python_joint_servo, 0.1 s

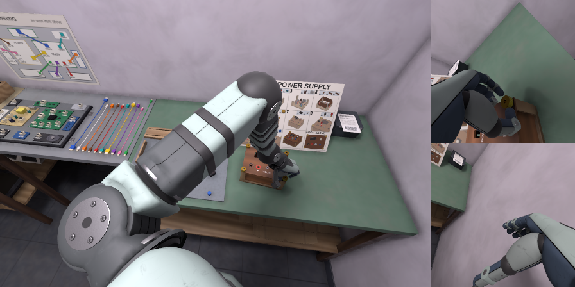R joints 166 -1 -85 100 -79 -37 -11, 332 -453 549, 0 0 -100, 100 0 0, 81, tips 13 -10 103, 18 89 104, 3 90 105, -11 90 102. L joints 107 -3 -3 90 -22 14 -30, 549 115 84, -1 0 -100, -83 56 1, 15, tips 14 -20 91, 14 -59 92, 5 -37 62, -8 -34 55. Torso joints 837. Base. Head 43 52. Camera 109 51 763, 45 42 -79, 69 -73 0
right.servo_j([2.892, -0.023, -1.488, 1.742, -1.374, -0.652, -0.186])
right.gripper.move(0.081)
right.move_thumb(0.013, -0.010, 0.103)
right.move_index(0.018, 0.089, 0.104)
right.move_middle(0.003, 0.090, 0.105)
right.move_ring(-0.011, 0.090, 0.102)
left.servo_j([1.873, -0.059, -0.045, 1.563, -0.387, 0.247, -0.525])
left.gripper.move(0.015)
left.move_thumb(0.014, -0.020, 0.091)
left.move_index(0.014, -0.059, 0.092)
left.move_middle(0.005, -0.037, 0.062)
left.move_ring(-0.008, -0.034, 0.055)
torso.move(0.837)
base.move(0.000, 0.000, 0.000)
head.move(0.757, 0.906)

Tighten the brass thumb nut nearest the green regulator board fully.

left.servo_j([1.901, -0.095, 0.059, 1.636, -0.100, 0.365, -0.198])
left.move_middle(0.005, -0.037, 0.061)
